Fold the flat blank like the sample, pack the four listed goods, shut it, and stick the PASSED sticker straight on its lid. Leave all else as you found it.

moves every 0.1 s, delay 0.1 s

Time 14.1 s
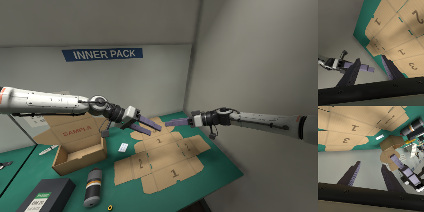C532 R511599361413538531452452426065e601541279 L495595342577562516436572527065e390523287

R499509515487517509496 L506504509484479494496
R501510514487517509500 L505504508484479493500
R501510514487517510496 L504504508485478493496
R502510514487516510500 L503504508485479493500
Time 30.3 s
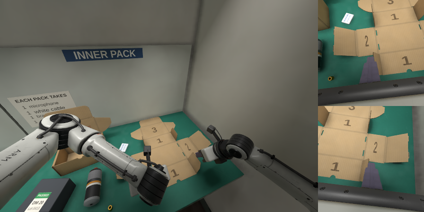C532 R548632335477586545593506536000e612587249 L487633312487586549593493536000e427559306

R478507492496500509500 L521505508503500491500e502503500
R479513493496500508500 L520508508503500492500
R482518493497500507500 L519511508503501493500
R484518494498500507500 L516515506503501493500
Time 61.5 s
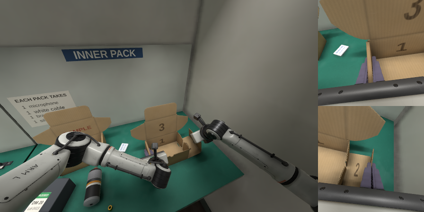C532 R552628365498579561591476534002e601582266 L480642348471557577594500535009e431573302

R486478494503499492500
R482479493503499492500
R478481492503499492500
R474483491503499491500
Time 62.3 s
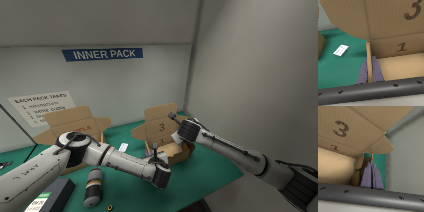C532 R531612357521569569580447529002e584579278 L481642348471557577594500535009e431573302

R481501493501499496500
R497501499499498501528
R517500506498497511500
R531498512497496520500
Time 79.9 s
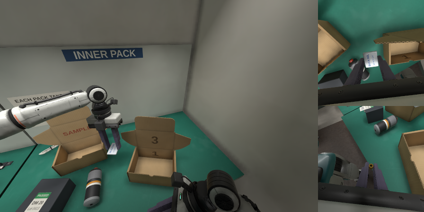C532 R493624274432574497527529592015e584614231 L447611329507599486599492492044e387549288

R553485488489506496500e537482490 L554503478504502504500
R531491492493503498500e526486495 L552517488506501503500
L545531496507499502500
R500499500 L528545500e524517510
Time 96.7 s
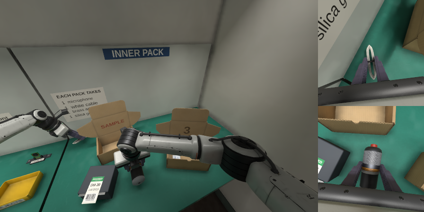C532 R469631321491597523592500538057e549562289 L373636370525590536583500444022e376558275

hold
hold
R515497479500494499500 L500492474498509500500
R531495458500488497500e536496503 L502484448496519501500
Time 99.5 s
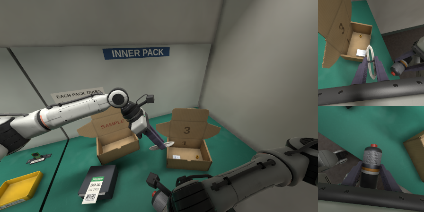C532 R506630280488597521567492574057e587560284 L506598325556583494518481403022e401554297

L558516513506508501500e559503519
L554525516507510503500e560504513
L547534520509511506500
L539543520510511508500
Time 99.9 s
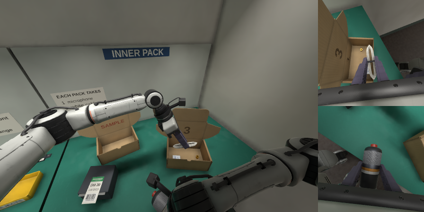C532 R506630280488597521567492574057e587560284 L532605330553585493505488401022e428555306

L525552516508508506500
L512559511506504503500
L503564506e514527492
L499561502
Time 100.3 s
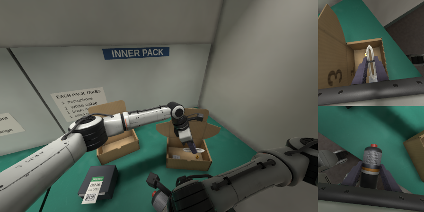C532 R506629280488597521567492574057e587560284 L545627337544590496493499400022e448562305

L498542501501500500500
L498521500501500500511
L497509500500500501500
hold
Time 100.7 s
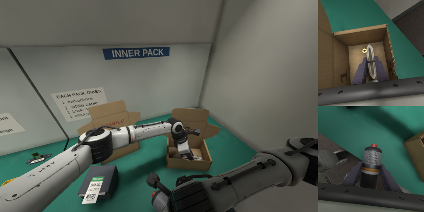C532 R506630281488597521567492574057e587560285 L545644337545589498493501400024e452570302

L500504501
R500499500
hold
hold
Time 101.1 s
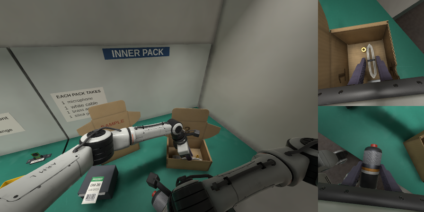C532 R506630281488597521567492574057e587560284 L545646337544590497493500400033e452571302

L499474501
L499449500
L499440500e491468511
L497442499
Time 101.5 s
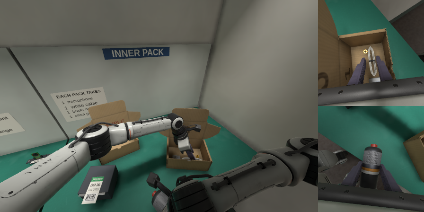C532 R506630281488597521567492574057e587560284 L545635337544590497493500400033e449566304

L488444499504498502500
L477449497508496504503
L463459497508495505500
R502496503 L453469499507495505505e457476500
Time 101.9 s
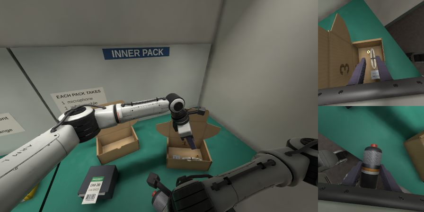C532 R506630281488597521567492574057e587560284 L537608336540591507497508400033e437549308

R511485520498496500500 L447479500505496504500e454480497
R520472537495491499500 L443488499504496504500
R524467546495489499500 L442494499503497504500
R524468549498490499500 L441495499502498503503
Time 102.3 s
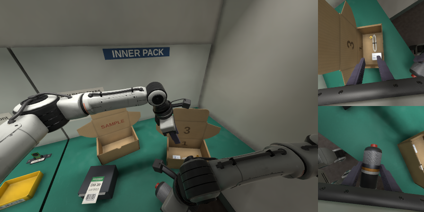C532 R510623289487598516562495579057e594554282 L516600336535592516503516401038e421543306

R523472550499490498500e513478494 L440498497501498503500
R523476552500489498500e506483497 L445500496500498504500e458498480
R522480554502489498500e502489499 L466501498e476497487
R522486555504490498500e498493502
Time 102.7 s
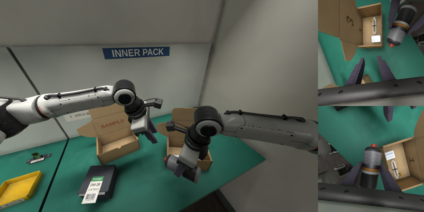C532 R522610314487599511546496589057e601544279 L489598335529593521506520402041e398542297

R520494557506488498500e496497503 L500502500500500501500
R518501557508486499500e495502503
R514512548511482501500e501511499
R510522537513480502500e508517494
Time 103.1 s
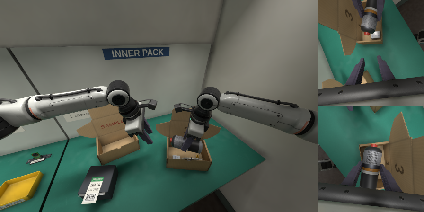C532 R530608336486598515531490595057e599544280 L488598335529594521506520402041e398542297

R506536521510484502500e508521493
R502548508506489502500e505524494
R500557502504494501500
R499557499
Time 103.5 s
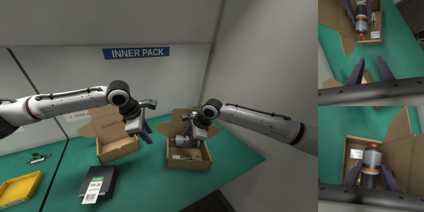C532 R533626348478594525508476597057e601556278 L488598335529594521506520402041e398542297

R499540498
R499521498500500500510
R499507499
R499502499
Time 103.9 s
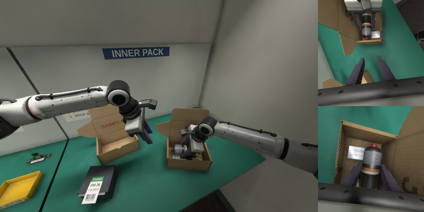C532 R533640347477594525507476597057e599561277 L488598335529594521506520402041e398542297

hold
hold
hold
hold
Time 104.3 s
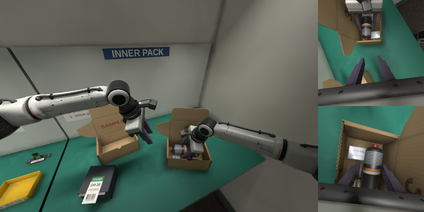C532 R532641347477594525507476597067e599562277 L488598335529594521506520402041e398542297

R500475497 L505493519496502500505
R500450494 L509487537492504500510
R505443493499501499500e511470498 L511488543490505500500
R510447490499502497500e511468497 L512491542491506500515
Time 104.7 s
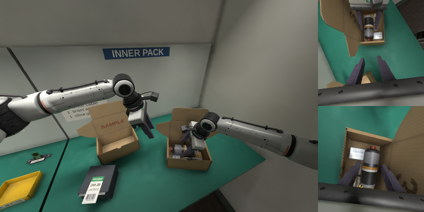C532 R533627345478594525507475597067e603554277 L491595345529595511502511401046e409541302

R518454488498503495500 L511494540493506500500
R526463485497503494500 L510498538495505499500
R532465485496503493500 L509500530497503499500
R538464485495503492500 L504501515
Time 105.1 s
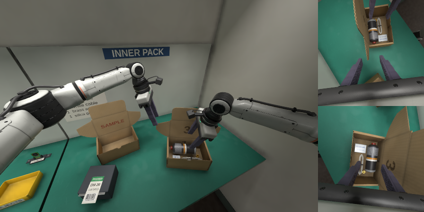C532 R542607340486596524509477597067e608542273 L496592362531595498494500400056e429540307

R543464489495503492500 L500500504501500500500
R547467496494501493500
R548471508494500495497
R545476523e498486500
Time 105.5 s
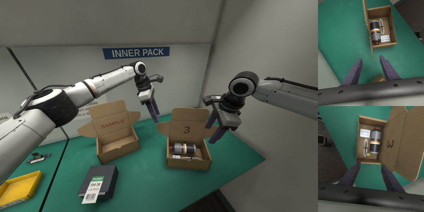C532 R559593336496598518510483598067e612537270 L496593364531595497493500400056e430540307

R530478536502499498500
R508478545509498496500
R494483540511498496500
R494491521507499497500
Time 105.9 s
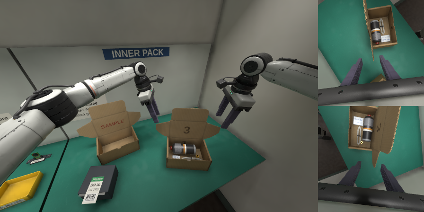C532 R572583351500598520508480598064e608532273 L496593364531595498493500400056e429540307

L501500500
hold
R500501500501500500500
hold
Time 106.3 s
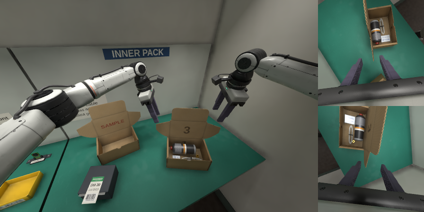C532 R570581356502597526507474596064e606531274 L496593364531595498493500400056e429540307

hold
L504512499
L508525499
L510530499
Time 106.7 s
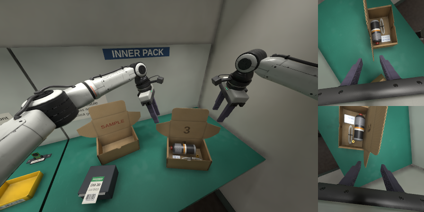C532 R570581356502597526507474596064e606531274 L497597364531595498493500400056e430543307

L509527499500500500468e504509500
L505517496e499504500
L501505494501500500460e492501499
R499499500 L499500495500500500460e494501499
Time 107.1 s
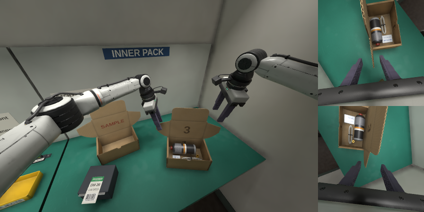C532 R570581356502597526507474596064e606531274 L500606363531595497493500400051e431545307

L499499498500500500471
hold
R497501501
R478500502 L500500499
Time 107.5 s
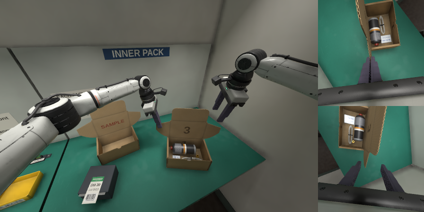C532 R570581356502597526507474596064e606531274 L500606362531595498493500400002e429546307

R458500503 L500500497
R449501503e473495517
R448501503e470494517
R449500503e468496516
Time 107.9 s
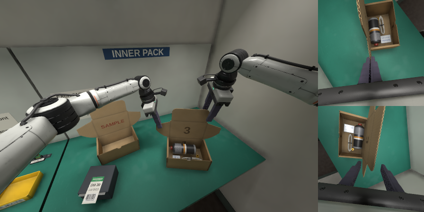C532 R555581357502597526507474596064e598530280 L500606361531595498493500400002e428546307

R449501502e466496515
R450501496e470499512
R454501489e475499509
R471502480e493499502
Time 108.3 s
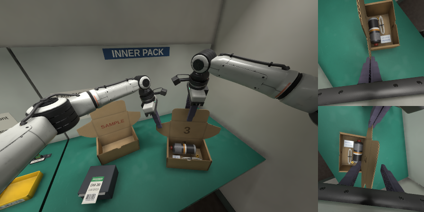C532 R530582356502597526507474596064e581528287 L500606361531595498493500400002e428546307

R489503474e509498497
R499507472e517502495
R499513473e516505495
R499521477
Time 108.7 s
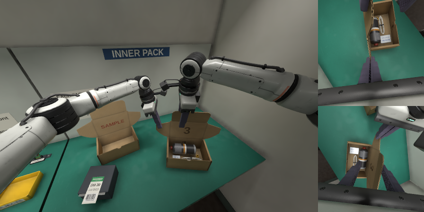C532 R524583347502596527507473596065e584528286 L500606361531595499492501400002e428546307

R500528481
R500532489
R501531495
R501521499
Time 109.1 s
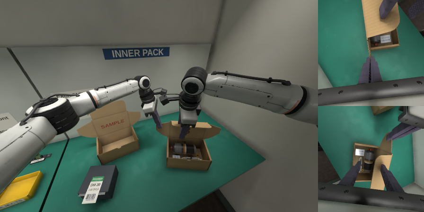C532 R523594339501596527507473596064e589534285 L500606361531595498493501400002e428546307

R503506501498500500491
R510484501
R519467502499501500484
R527464503499500502500
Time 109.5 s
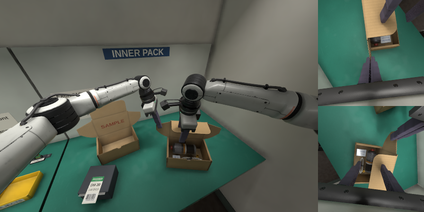C532 R526592339501597526507474596064e592532283 L500606361531595498493500400002e428546307

R532470505498499504479
R538481507497499506500e527497483
R542491508496499509495e529502481
R544496509496499510500
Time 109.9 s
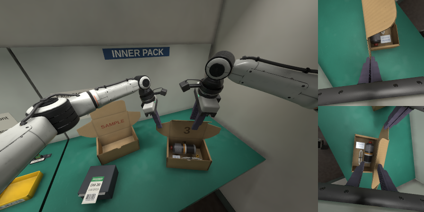C532 R541581341494597523507478597038e603531276 L500606361531595498493500400002e428546307

R543499509496499510496
R542502511495499509500
R541507513495499508500
R538515516494499507500
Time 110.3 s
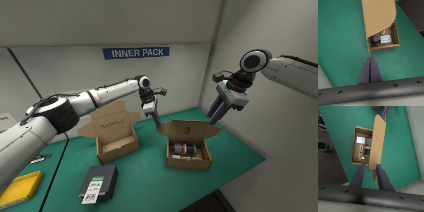C532 R561581346479597515509487599034e610535271 L500606361531595498493500400002e428546307

R535521517493499505496
R531523518494499503500
R529521517495499503500
R518523512496499502500
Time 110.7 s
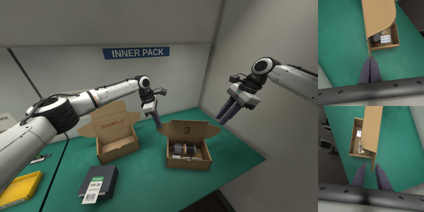C532 R576590353470595505507497600030e603539277 L500606361531595498493500400002e428546307

R502527506
R492529502
R490529501501500499470e503511499
R493521501
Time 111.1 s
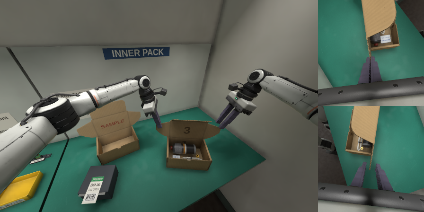C532 R577601356469595502506500600030e600544279 L500606361531595498493500400002e428546307

R497509500
hold
hold
hold
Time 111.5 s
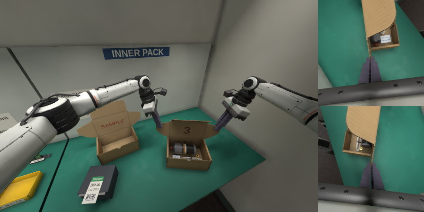C532 R575606356469595502507500600002e601545279 L500606361531595498493500400002e428546307

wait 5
R501498500
hold
hold
hold
R500499497500508500500 L500500496500492500500
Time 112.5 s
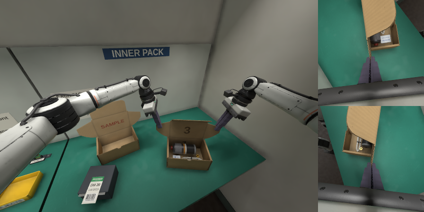C532 R575605356469595502506500600002e601545279 L500606361531595498493500400002e428546307

R499499493500516500500 L500500492500485500500
R498499491500519500500 L500500490500482500500
R497500491499519501500 L501500491499482500500
R497500492499518501500 L502500491499482500500
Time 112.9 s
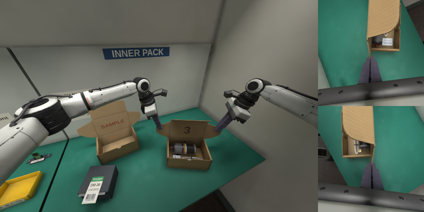C532 R575605352471595511533499595002e610546272 L500606357531595507519501402002e421546306

R496500492499518501500 L502500491499482500500
R496499492499518500500 L503500492499482500500
R495499492499518500500e510496489 L503500492499482500500e498493500
R495500492499518500500e509494490 L504500492499482500500
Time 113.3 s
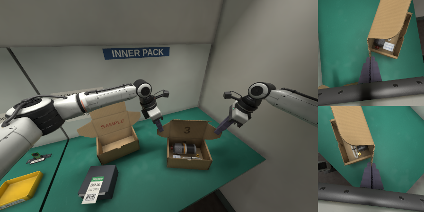C532 R573605349474595517554499584002e615547267 L502606354528595513542500409002e419545305

R495500493499518501500 L504500492499482500500
R494500494499518501500 L505500493500482501500
R493499494499518500500 L505500494500482500500
R493499494499518500500 L505500494499482500500
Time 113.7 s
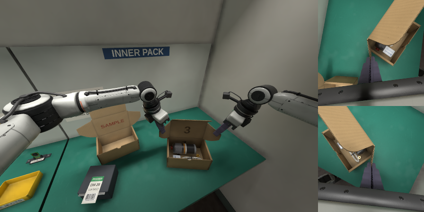C532 R570605346481595525578499563002e618544263 L504606351523595522568500427002e420542306

R493500495499518500500 L506500494499482500500
R493500496499518500500 L507500495500482500500
R493500496499518500500 L507500495500482500500
R492500496499518500500 L507500496500482500500
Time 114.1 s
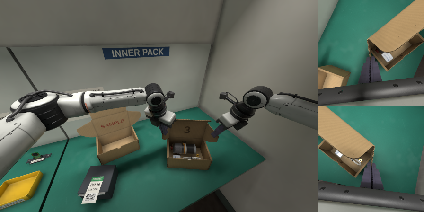C532 R567605344488595529592499539002e618544263 L507606348516595527586500449002e425541307

R492500497499518501500 L507500496500482500500e515493502
R492500498499518501500 L507500497500482500500e517494502
R491499498499518500500 L507500497500482500500
R491499498500519500500 L508500498500482500500
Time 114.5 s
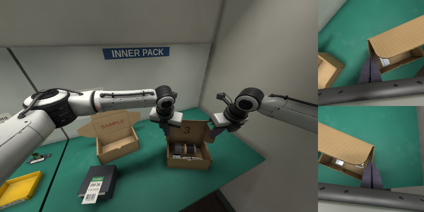C532 R563605343497595531599500512002e616543266 L510606347508595530597500474002e432540307

R492500499500518500500 L508500498501482500500
R493502497504515500500 L507502496505484499500
R495505494509512500500 L505505494509488499500
R497507491513507500500 L502508491514493499500
